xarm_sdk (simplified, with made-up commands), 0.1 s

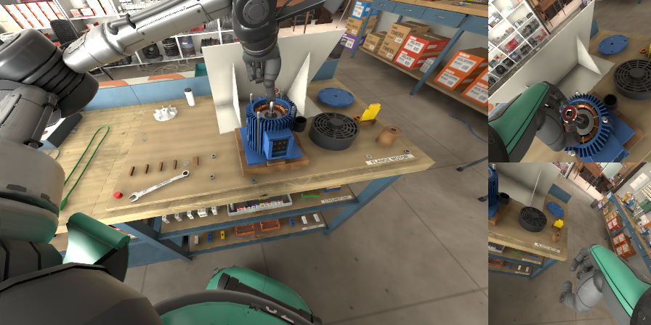R 381 -332 275, 1 1 -100, 99 17 1, 11, tips 18 29 106, 17 66 108, 7 43 74, -10 40 66, -22 39 60. L 514 113 203, 3 -11 -99, -97 -26 0, 15, tips 17 -25 107, 17 -67 108, 6 -45 63, -10 -42 56, -22 -42 51. Base. Head 21 43. Camera 139 30 411, 58 26 -77, 36 -93 -5
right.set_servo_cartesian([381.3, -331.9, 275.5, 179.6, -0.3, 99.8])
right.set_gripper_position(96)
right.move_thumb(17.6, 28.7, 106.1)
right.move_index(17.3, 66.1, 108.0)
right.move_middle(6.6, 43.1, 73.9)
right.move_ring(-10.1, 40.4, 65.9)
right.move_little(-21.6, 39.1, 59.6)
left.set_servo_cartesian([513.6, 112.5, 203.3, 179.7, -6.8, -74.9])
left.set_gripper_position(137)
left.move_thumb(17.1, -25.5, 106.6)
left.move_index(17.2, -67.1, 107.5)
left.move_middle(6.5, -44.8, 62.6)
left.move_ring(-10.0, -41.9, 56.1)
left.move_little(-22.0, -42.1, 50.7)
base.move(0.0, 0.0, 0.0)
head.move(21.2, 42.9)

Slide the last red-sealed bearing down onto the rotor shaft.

right.set_servo_cartesian([381.4, -332.1, 275.3, 179.6, -0.3, 99.8])
right.set_gripper_position(98)
right.move_thumb(17.6, 27.9, 106.3)
right.move_index(17.2, 65.6, 107.4)
right.move_middle(6.6, 43.6, 73.7)
right.move_little(-21.1, 39.1, 59.1)
left.set_servo_cartesian([513.8, 112.4, 200.6, 179.7, -6.7, -74.9])
left.set_gripper_position(5)
left.move_thumb(17.8, -38.8, 101.1)
left.move_index(19.3, -52.9, 100.9)
left.move_middle(6.5, -44.8, 62.5)
left.move_ring(-10.5, -41.4, 56.8)
left.move_little(-21.4, -41.7, 50.9)
base.move(-0.1, 0.1, 0.0)
